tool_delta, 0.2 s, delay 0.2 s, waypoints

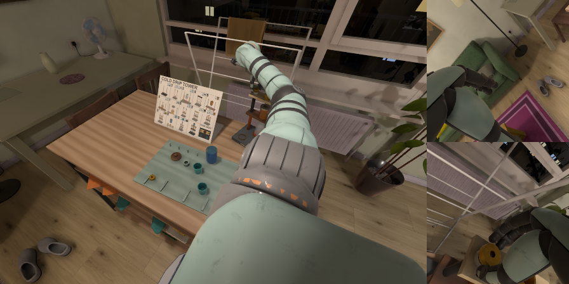R 204 416 755, 1 100 0, 82 0 57, 31, tips 13 17 104, 20 61 105, 6 61 105. L -561 171 -152, 0 100 0, 89 0 -45, 81, tips 13 10 103, 18 -89 104, 3 -90 105. Base. Head -63 46. Camera 698, 0 72 69, 100 0 0

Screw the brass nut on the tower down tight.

R500500500500500473499t500500500i501500500m500501500 L500500500500500500500 B500500500 E500500
